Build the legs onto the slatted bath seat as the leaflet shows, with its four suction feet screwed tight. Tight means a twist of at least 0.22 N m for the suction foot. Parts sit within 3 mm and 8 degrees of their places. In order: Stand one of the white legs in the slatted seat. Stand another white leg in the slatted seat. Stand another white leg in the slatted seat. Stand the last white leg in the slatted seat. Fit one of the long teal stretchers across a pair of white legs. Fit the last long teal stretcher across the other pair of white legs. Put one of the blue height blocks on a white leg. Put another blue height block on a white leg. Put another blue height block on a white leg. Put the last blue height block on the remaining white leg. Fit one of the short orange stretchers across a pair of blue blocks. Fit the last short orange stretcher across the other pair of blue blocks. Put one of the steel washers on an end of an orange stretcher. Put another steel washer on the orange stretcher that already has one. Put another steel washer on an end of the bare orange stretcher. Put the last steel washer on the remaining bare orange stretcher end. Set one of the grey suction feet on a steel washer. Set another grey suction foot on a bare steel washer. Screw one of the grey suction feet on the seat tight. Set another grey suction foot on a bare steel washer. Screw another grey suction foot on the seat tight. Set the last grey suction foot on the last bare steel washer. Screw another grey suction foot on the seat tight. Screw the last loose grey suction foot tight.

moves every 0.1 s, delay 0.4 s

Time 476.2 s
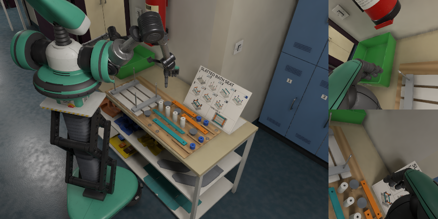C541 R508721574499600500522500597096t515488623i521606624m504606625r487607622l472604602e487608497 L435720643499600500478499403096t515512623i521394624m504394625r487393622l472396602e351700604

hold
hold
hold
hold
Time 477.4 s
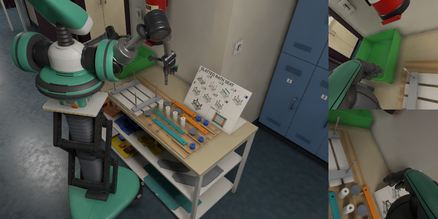C541 R506723581500600498513502599096t515488623i521606624m504606625r487607622l472604602e496611503 L431719644499600500482499402096t515512623i521394624m504394625r487393622l472396602e350700600

R467515525501487499500
R465512527502487499500
R464509528503487499500
R465506529504488499500e520548510
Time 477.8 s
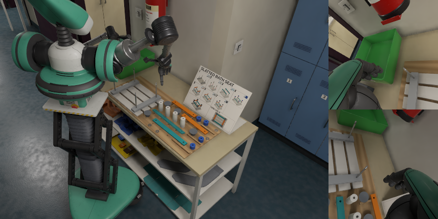C541 R496729589501600496497504600096t515488623i521606624m504606625r487607622l472604602e504620508 L432720644499600500482499402096t515512623i521394624m504394625r487393622l472396602e350700600

R467503529505490499500
R471499529506493500500
R476496527506496500500
R483493525507498500500
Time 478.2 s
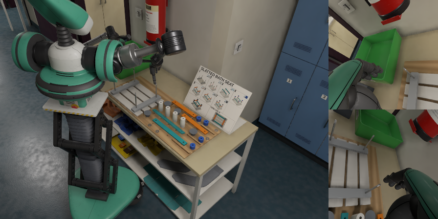C541 R484733599503600499481502598096t515488623i521606624m504606625r487607622l472604602e511632512 L432719644499600500482499402096t515512623i521394624m504394625r487393622l472396602e350700600

R491491521506501500500e497557498
R500491518505503500500e493556494
R509494512503506501500e488556490
R516495507502508501500e484552488
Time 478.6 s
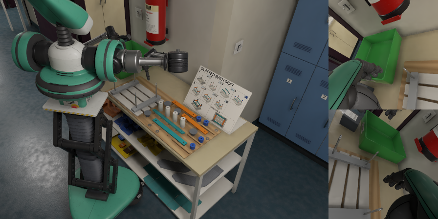C541 R472732612503600508472493596096t515488623i521606624m504606625r487607622l472604602e517662513 L432720644499600500482499402096t515512623i521394624m504394625r487393622l472396602e350700600

R521499501501510501500e480548486
R525502496499510501500e477545485
R527506490497511501500e476540485
R528509486496511501500e476534486
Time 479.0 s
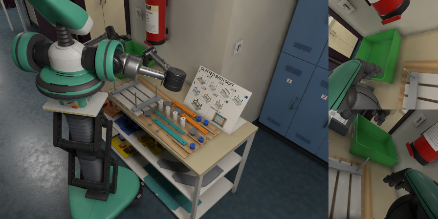C541 R474729617503599512477489597096t515488623i521606624m504606625r487607622l472604602e515679512 L432720644499600499482499402096t515512623i521394624m504394625r487393622l472396602e350700600

R526511483495510501500e477528486
R524511482495509502500e478523488
R520512482495508502500e480518489
R516511483495507501500e484515491
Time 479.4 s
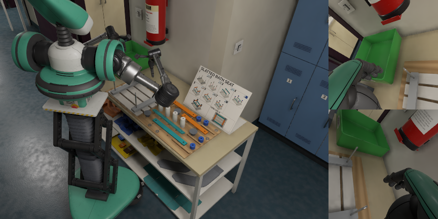C541 R485731615503599510492490599096t515488623i521606624m504606625r487607622l472604602e506698506 L432719644499600499482499402096t515512623i521394624m504394625r487393622l472396602e350700600

R512508486496505501500e488510494
R508505490497504501500e492507496
R504502495e496503498
hold
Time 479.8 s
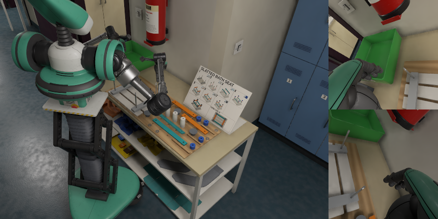C541 R494735607501600503505496600096t515488623i521606624m504606625r487607622l472604602e496708500 L432719644499600499482499402096t515512623i521394624m504394625r487393622l472396602e350700600

hold
hold
hold
hold
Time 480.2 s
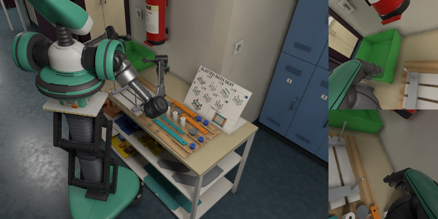C541 R497737604500600500510500600096t515488623i521606624m504606625r487607622l472604602e492711498 L432720644499600499482499402096t515512623i521394624m504394625r487393622l472396602e350700600

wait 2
Re496504502
R499500501e487514506
Re478522510
Re473525513
Re471524515
Re472521515
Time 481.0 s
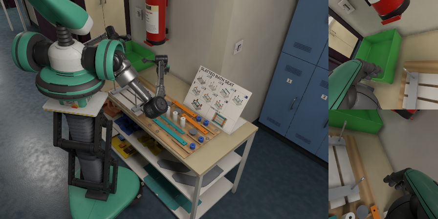C541 R497737604500600500510500600096t515488623i521606624m504606625r487607622l472604602e492712498 L432719644499600500482499402096t515512623i521394624m504394625r487393622l472396602e350700600

R499500500
Re493505505
hold
hold
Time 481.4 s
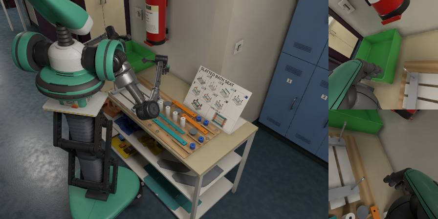C541 R497737604500600500510500600096t515488623i521606624m504606625r487607622l472604602e479723505 L432719644499600499482499402096t515512623i521394624m504394625r487393622l472396602e350700600

hold
R500496500
R500494500
R500494500
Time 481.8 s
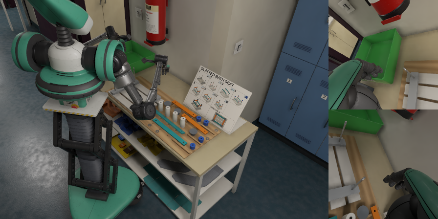C541 R497738604500600500510500600096t515488623i521606624m504606625r487607622l472604602e477724506 L432720644499600499482499402096t515512623i521394624m504394625r487393622l472396602e350700600

hold
hold
hold
hold
R501500499e507494495
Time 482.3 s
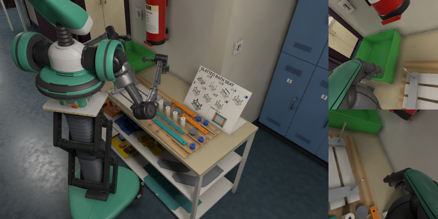C541 R497736604500600500510500600096t515488623i521606624m504606625r487607622l472604602e478724507 L432719644499600499482499402096t515512623i521394624m504394625r487393622l472396602e350700600

R502501499e518486488
R503502500500500499500e528478483
R501502500e531473483
R499502500e528474486
R497502500500500501500e519480490
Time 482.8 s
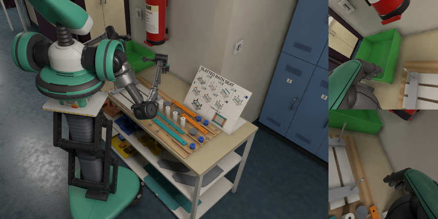C541 R497736604500600500510500600096t515488623i521606624m504606625r487607622l472604602e481722504 L432719644499600499482499402096t515512623i521394624m504394625r487393622l472396602e350700600

Re509491495
hold
hold
hold
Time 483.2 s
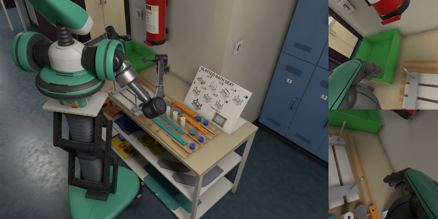C541 R497737604501600500510500600096t515488623i521606624m504606625r487607622l472604602e492712499 L432720644499600499482499402096t515512623i521394624m504394625r487393622l472396602e350700600

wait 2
Ri501500500m501500500r500484501l500495502
Ri502500500r500456492l502471507
Ri502500500m502500500r502438465l506442491
Rr503453448l507442463
Rr502479458l505468455
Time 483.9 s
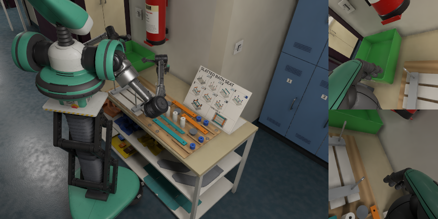C541 R497737604500600500510500600096t515488623i521606624m504606625r487606622l472604602e492711498 L432719644499600500482499402096t515512623i521394624m504394625r487393622l472396602e350700600

Rl501493470
Rl500500490
R500500500t500501500i501495501m500498500r500501496l500500494
R500506500500502500500t500507501i501490501m500493500
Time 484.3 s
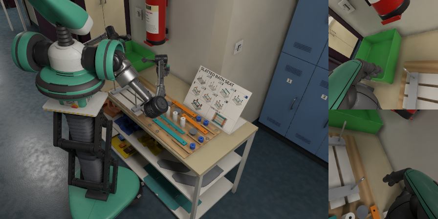C541 R497737604500600500510500600096t515488623i523606624m506606625r489543589l478546593e492711498 L432719644499600499482499402096t515512623i521394624m504394625r487393622l472396602e350700600

R500513499500506500500t500511501i500486501m500488500
R500524499500511500500t500514501i500488500m500488500r500500499
R500533498500514500500t500512500i500489500m500488500
R501538498501517500500t500512500i500489500m500488500
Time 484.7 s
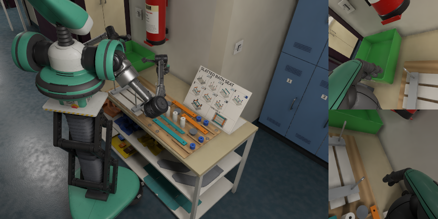C541 R497737604500600500510500599096t515489623i524602625m506605625r490540568l478539561e492711498 L432719644499600499482499402096t515512623i521394624m504394625r487393622l472396602e350700600

R501539498501518500500t500513500i500488500m500488500
R500539499501517500500t500513500i500488500m500488500
R500539499500517499500t500511500i500488500m500488500
R500538499500517499500t500510500i500487500m500488500
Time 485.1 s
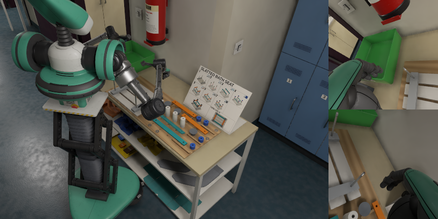C541 R497748603500600500526500597068t515504624i524586626m506590625r490540566l478539559e485716497 L432719644499600499482499402096t515512623i521394624m504394625r487393622l472396602e350700600

R500537499500517499500t500509500i500488500m500488500
R500531499500515500500t500510500i500494500m500488500
R500524499501511500500t500510500i500496500m500495500
R500513500501506499500t500504500m500496500
